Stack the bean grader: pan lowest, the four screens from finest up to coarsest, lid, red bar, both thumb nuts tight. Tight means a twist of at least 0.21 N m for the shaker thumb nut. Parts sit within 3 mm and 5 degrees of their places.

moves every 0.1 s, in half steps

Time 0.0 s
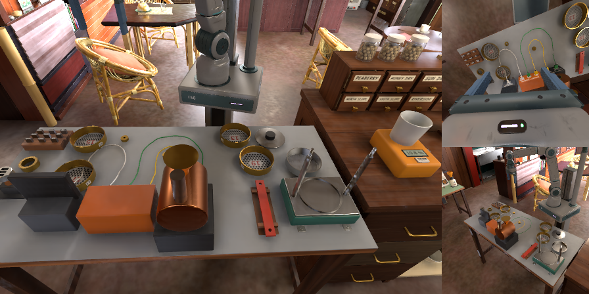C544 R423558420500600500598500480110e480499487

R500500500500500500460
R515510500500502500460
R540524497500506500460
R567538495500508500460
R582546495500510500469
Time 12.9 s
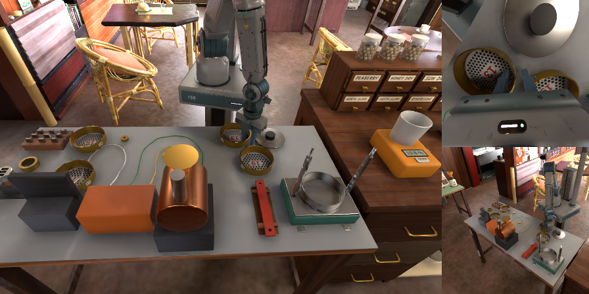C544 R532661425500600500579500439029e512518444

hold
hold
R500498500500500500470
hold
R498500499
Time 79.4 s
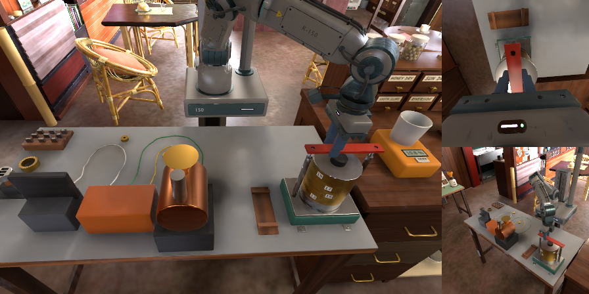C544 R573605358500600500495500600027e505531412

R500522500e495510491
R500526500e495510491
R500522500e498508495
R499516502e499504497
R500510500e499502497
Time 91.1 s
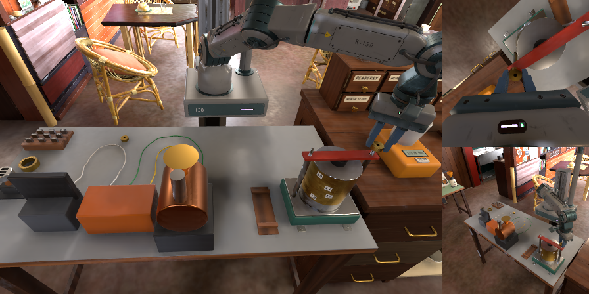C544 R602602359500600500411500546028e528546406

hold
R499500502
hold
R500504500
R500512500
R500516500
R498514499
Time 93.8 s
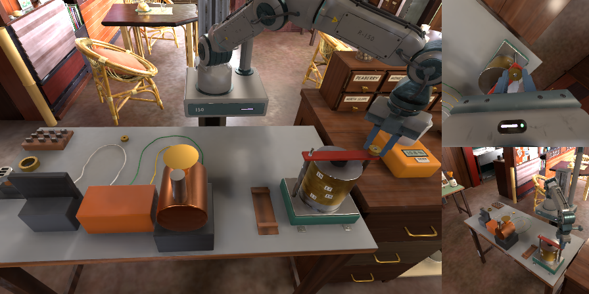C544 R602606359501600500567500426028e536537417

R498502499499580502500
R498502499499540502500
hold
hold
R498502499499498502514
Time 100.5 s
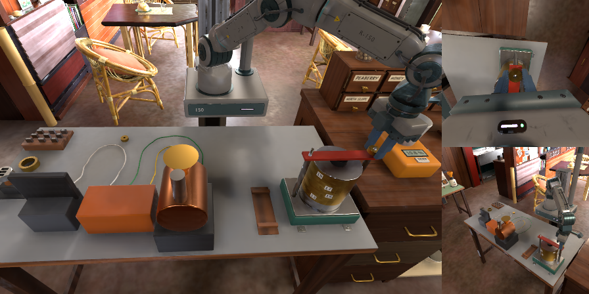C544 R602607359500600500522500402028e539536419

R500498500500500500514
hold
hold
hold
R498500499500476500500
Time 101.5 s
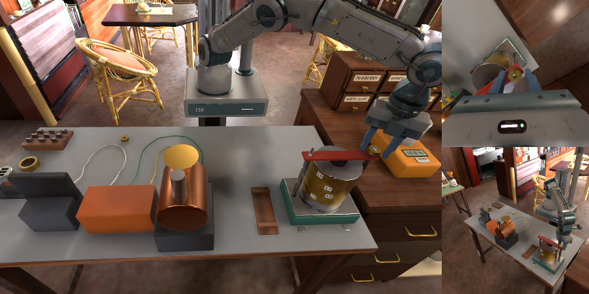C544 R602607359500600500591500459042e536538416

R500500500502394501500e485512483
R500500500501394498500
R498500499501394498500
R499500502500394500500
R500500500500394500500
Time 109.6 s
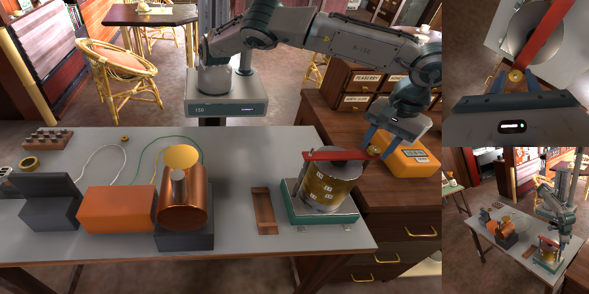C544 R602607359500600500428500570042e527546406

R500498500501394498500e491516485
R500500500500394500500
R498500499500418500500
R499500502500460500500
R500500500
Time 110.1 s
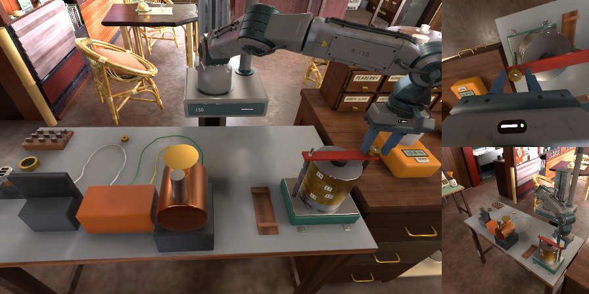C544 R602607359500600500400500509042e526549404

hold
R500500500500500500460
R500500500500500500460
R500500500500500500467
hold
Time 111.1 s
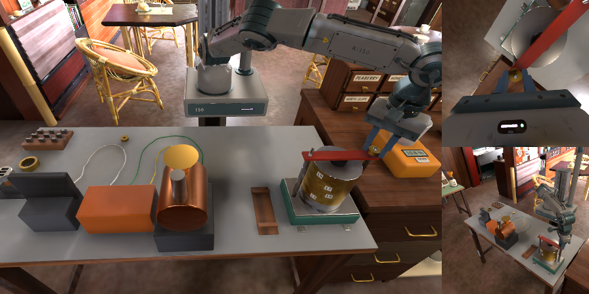C544 R602607359500600500431500573028e527547405

R500500500499608502500
R500500500499608502500e508490512
R500500500500606500500
R501500498498606499500
R501500498497606501500
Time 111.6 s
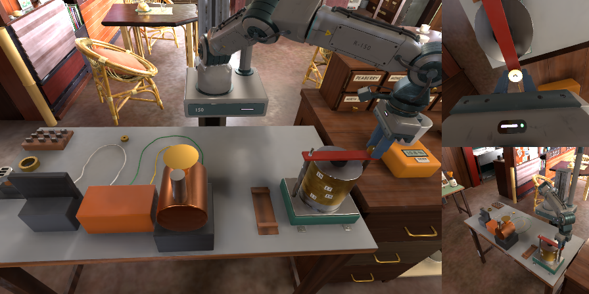C544 R602607359500600500525500597028e529543409

R501500498499606502500e508492512
R501500498500606500500
R501500498498606499500
R501500498497606501500
R499500497499608502500
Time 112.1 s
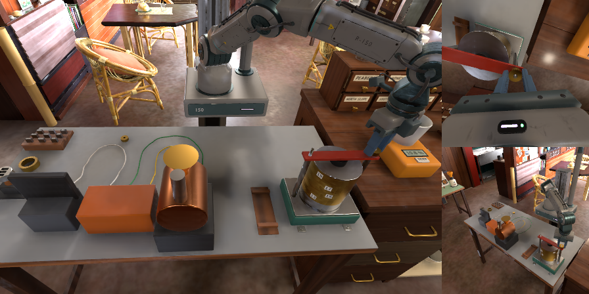C544 R602607359500600500595500532028e532540412

R499500497499608502500e511492511
R499500497499606502500
R499500497499606502500
R499500497499606502500
R499500497499606502500
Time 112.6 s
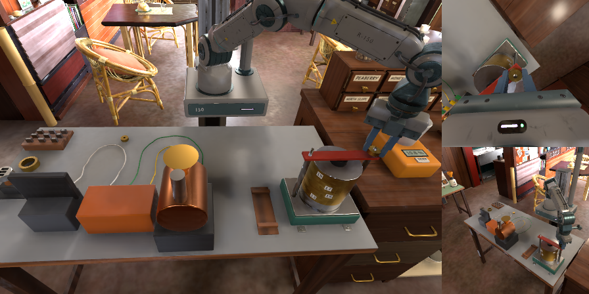C544 R602607359501600500578500437028e535537416

R497500497499606502500e513496512
R497500497499606502500
R496498498499584502500
R496498498499542502500
hold
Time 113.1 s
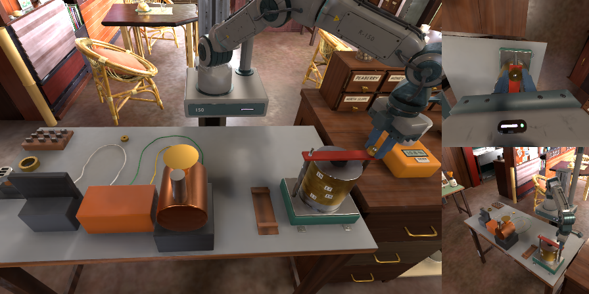C544 R603607359501600500520500402028e538536419

hold
R496498498499498502514
hold
hold
hold
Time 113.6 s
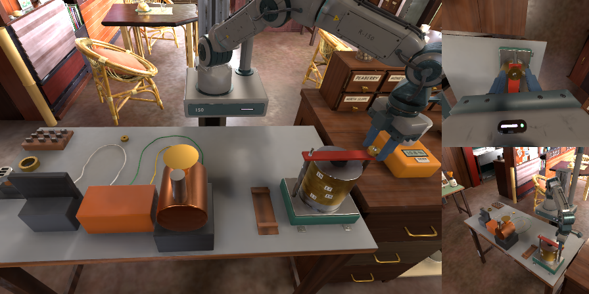C544 R602606359500600500521500402042e538536419

R500502500500492500500
R500500500502456501500
R500500500502416501500
R500500500500398500500e483506484
R499500502501394498500
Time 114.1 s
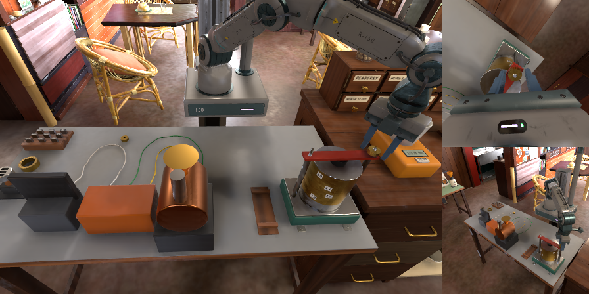C544 R602607359500600500574500433042e536537417

R498500499501394498500
R500500500500394500500
R502500501500392500500
R500500500500392500500
R498500499500394500500e487512484
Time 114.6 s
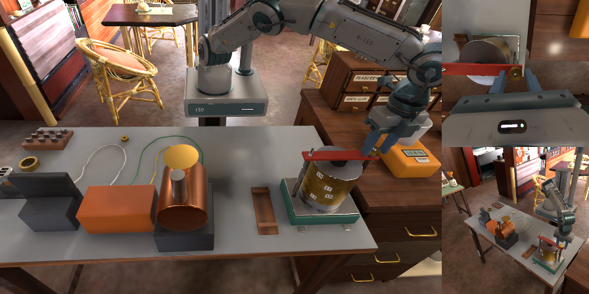C544 R602607359500600500596500527042e533539413

R499500502502394501500
R500500500502394501500
R500500500500394500500
R500500500500394500500
R500498500500394500500e487514484
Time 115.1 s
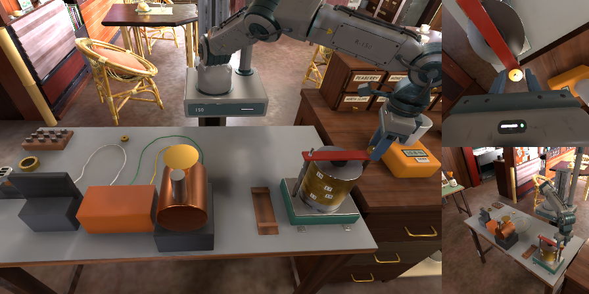C544 R602607359500600500529500596042e530542410

R500500500500394500500
R498502499502394501500
R500500500500394500500
R500500500501394498500
R497500501500394500500e489518485
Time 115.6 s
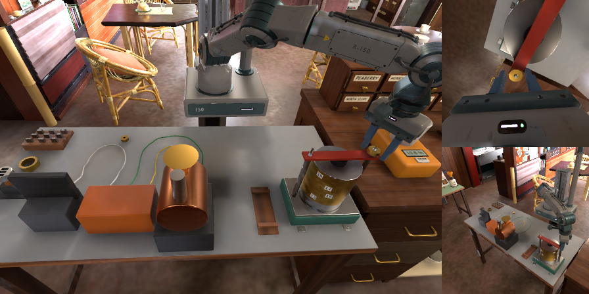C544 R602607359500600500435500576042e527546406

R500498500500394500500
R500500500502394501500
R500500500502400501500
R500500500500438500500
R500500500500478500500
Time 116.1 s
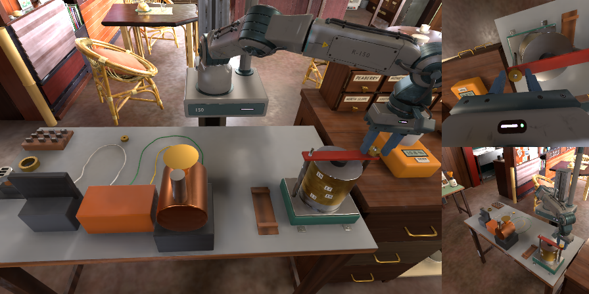C544 R602607359500600500400500509042e526550404

hold
R500500500500500500460
R500500500500500500460
R499498502500500500470
hold
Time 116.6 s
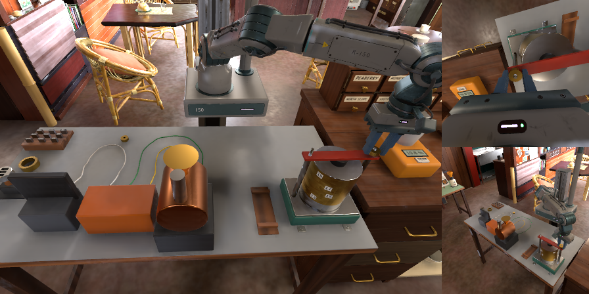C544 R602607359500600500400500508029e526550404

R499498502500508500500
R499498502500546500500
R499498502498584499500
R500498500498602499500e501488507
R500498500500606500500
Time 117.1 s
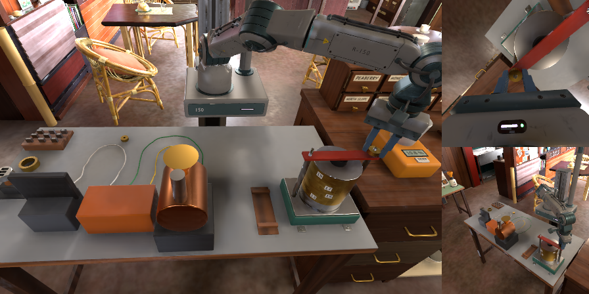C544 R602607359500600500424500565029e527547405

R500498500500606500500
R500498500498606499500
R500498500498608499500
R500498500500608500500e509490510
R501498498499606502500
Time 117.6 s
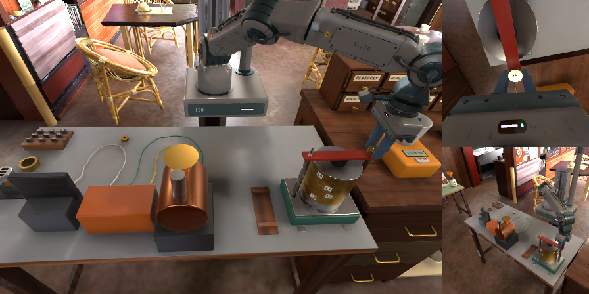C544 R602607359500600500515500599029e529544408

R501498498499606502500
R501498498498606499500
R501498498498606499500e506488511
R501498498497606501500
R501498498497606501500
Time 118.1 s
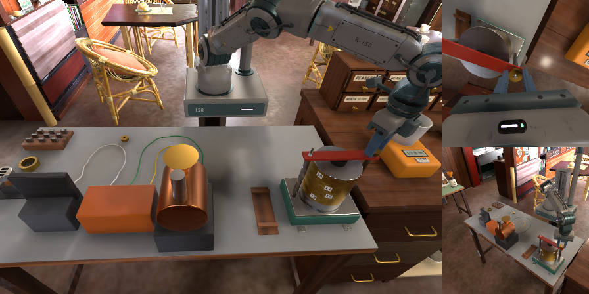C544 R602607360500600501591500542029e531541412

R500498496497608501500
R500498496499608502500
R499498497499606502500e511494511
R499498497497606501500
R499498497497606501500
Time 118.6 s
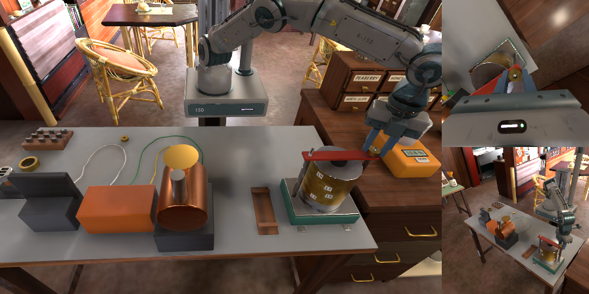C544 R602607359501600501584500446029e535538415

R497498497499606502500
R497498497499606502500
R497498497499600502500e511496509
R496498498499564502500
hold
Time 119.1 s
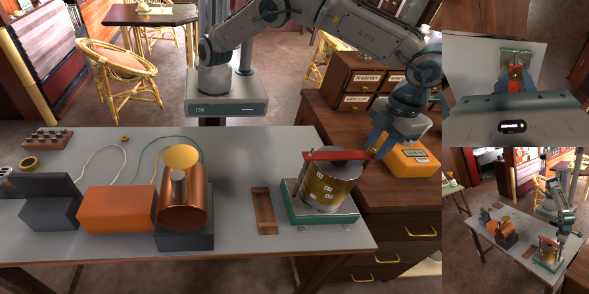C544 R603607359501600500521500402029e538536418

hold
hold
R496498498499500502513
hold
hold
hold
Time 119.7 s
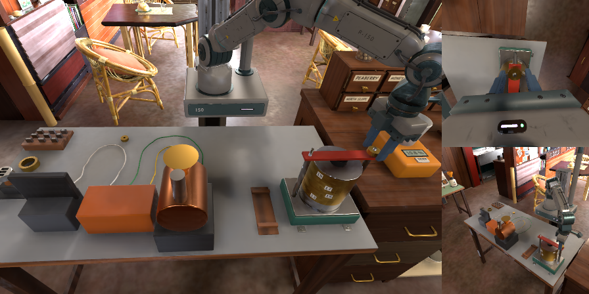C544 R602607359500600500521500402042e538536419

R500500500502474501500
R500500500502432501500
R498500499500404500500
R499500502500394500500
R499500502500394500500
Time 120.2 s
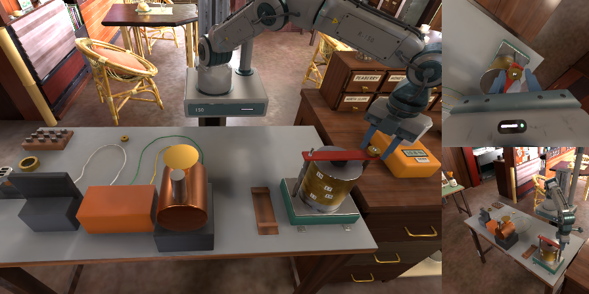C544 R602607359500600500575500433042e536537417

R500500500501394498500e483508482
R500500500503394499500
R498500499502394501500
R500500500500394500500
R500500500500394500500
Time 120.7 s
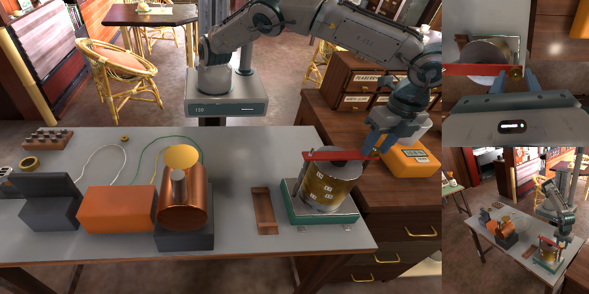C544 R602607359500600500596500527042e533540413

R498500499500392500500e485514483
R500498500500392500500
R500500500500394500500
R501500503500394500500
R500500500502394501500
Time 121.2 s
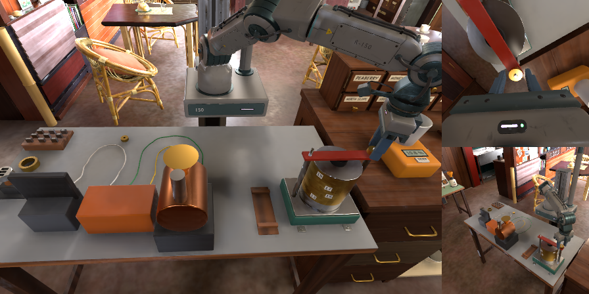C544 R602607359500600499529501596042e529543409

R498500499502394501500
R500500500500394500500e487516484
R500498500501394498500
R498500499502394501500
R500500500500394500500
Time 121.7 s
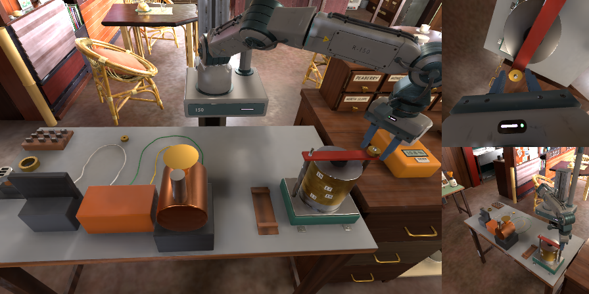C544 R602607359500600500435500576042e527547406

R502500501500394500500
R498500499500394500500e492518488
R500500500500418500500
R500500500501460498500
hold
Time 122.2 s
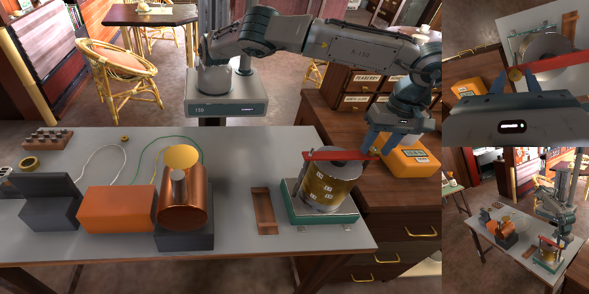C544 R602607359500600500400500508042e526550404

R500500500500500500500
R500500500500500500460
R499500502500500500460
R497500501500500500464
hold
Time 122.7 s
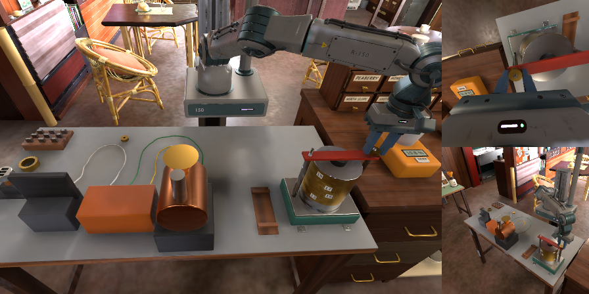C544 R602607359500600500400500508028e526550404

R500500500500524500500
R500500500500568500500
R500500500500596500500
R500500500499604502500
R500500500499606502500e507488509
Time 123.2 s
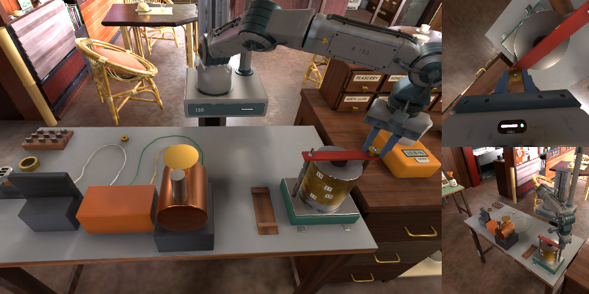C544 R602607359500600500424500565028e527547406

R500500500499608502500
R500500500500606500500
R500500500500606500500
R501498498500606500500e509490510
R501498498500606500500
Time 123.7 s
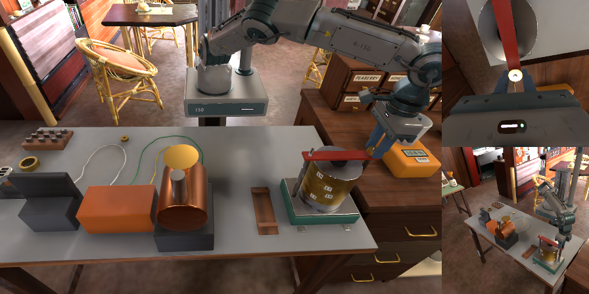C544 R602607359500600500514500599028e529543409

R501498498499608502500
R501498498499608502500
R501498498497606501500e508490512
R499498497497606501500
R499498497498606499500
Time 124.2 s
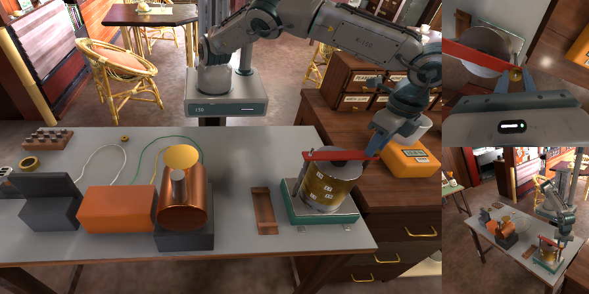C544 R602607359500600501591500542028e532541412

R499498497497606501500
R499498497497606501500
R499498497499608502500
R499498497499608502500e511496511
R499498497499606502500
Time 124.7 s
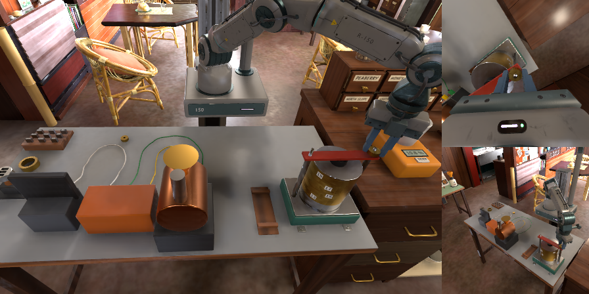C544 R602607359500600500584500446028e535538416

R499498497499606502500
R499498497499608502500
R498498499499584502500
R498498499500542500500
R498498499500512500500
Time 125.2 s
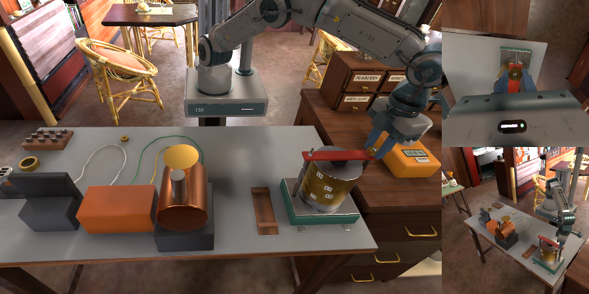C544 R602607359500600500523500403028e538536419

hold
hold
R498498499500540500500
R498498499500572500500
R501498498500554500500
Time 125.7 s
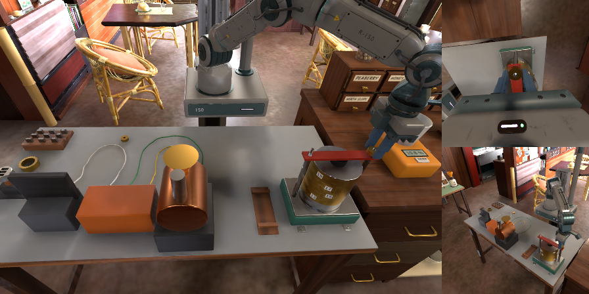C544 R602607359500600501497501400029e539536420

R503498499500522500500
R501500498
hold
R501500498498502499513
hold
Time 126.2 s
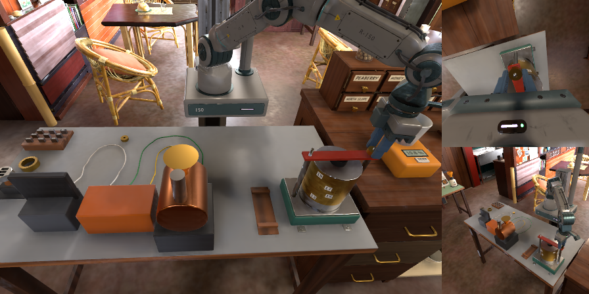C544 R602607359500600500487500401040e540536420

R500500500
hold
R499494502
R500470500
R495444502500498500500e492490503
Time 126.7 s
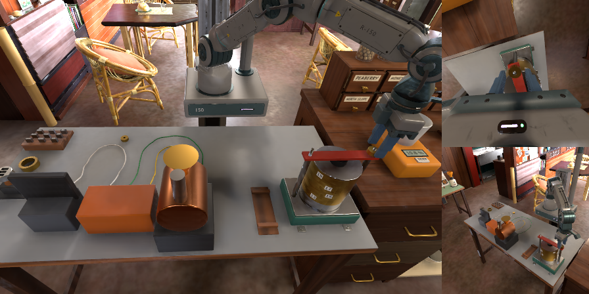C544 R602602359500600500487500401042e539535421

R469450513500492500503e469466511
R438470524500484500500e447442524
R416492535500478500500e432432533
R406510539500476500500e428434538
R403520542502474501500e429442540
